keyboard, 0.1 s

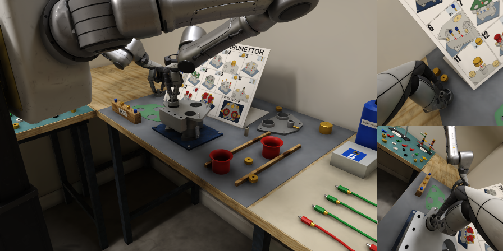R -61 403 1044, -1 100 2, -51 -2 86, 1, tips 16 38 134, 18 61 135, 7 49 68, -11 47 60. L -149 501 1392, 0 100 0, -76 0 -65, 13, tips 15 -30 135, 17 -71 135, 7 -47 80, -11 -43 71. Base. Camera 537, -1 45 89, 100 2 0

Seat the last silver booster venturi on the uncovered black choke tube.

R> f1 e1 x1
